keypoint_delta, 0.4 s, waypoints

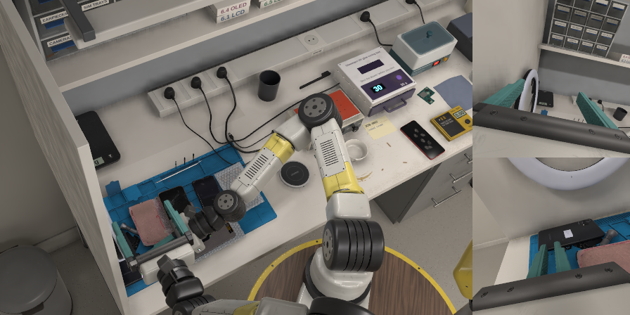R -126 1441 618, -80 41 -43, -47 0 88, 16. L -121 1092 562, -48 14 87, 87 2 48, 110. Camera 1474, 6 83 55, 100 -8 0

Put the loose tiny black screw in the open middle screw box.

R502508490496500505502500494 L500500500500500500500500500
